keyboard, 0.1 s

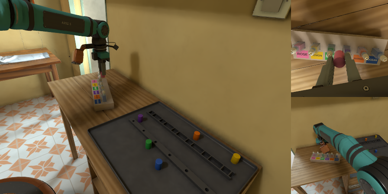R -223 360 855, 1 100 0, 61 -1 -79, 23. Camera 1278, 2 51 86, 100 -5 0

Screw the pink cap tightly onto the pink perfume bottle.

> a10 w21 q3 x5
